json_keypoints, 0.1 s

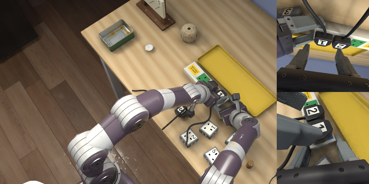R 617 205 23, 15 77 -62, 99 -15 6, 64. L 600 234 96, 65 6 -76, -9 100 0, 66. Camera 151 -188 1293, 14 45 -88, 85 -51 -12
{"right": {"points": [599.5, 113.2, 97.9, 576.2, 211.4, 20.7, 658.7, 199.2, 25.5]}, "left": {"points": [522.2, 227.2, 187.8, 595.8, 277.1, 96.5, 603.7, 191.8, 96.4]}}

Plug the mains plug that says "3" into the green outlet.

{"right": {"points": [598.7, 114.1, 93.9, 577.2, 211.4, 16.0, 656.6, 199.4, 20.5]}, "left": {"points": [480.9, 227.3, 192.8, 560.9, 280.1, 108.8, 571.0, 194.9, 108.7]}}
